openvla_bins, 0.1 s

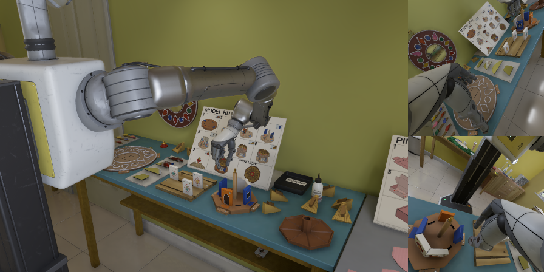R 78 112 1210, 1 95 31, -86 17 -48, 11, tips 15 31 134, 16 71 135, 6 47 80, -11 43 71. L -498 -25 1400, 3 94 33, -91 16 -39, 104, tips 9 10 133, 25 -112 135, 6 -113 135, -11 -113 131. Base. Camera 650, -3 -94 -33

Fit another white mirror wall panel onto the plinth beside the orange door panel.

112 132 136 140 108 129 28 128 128 128 128 128 128 128 128 128 128 128 128 128 128 128 128 128 128 255 128 128 128 128 128 128 128 128 128 128 128 128 128 128 128
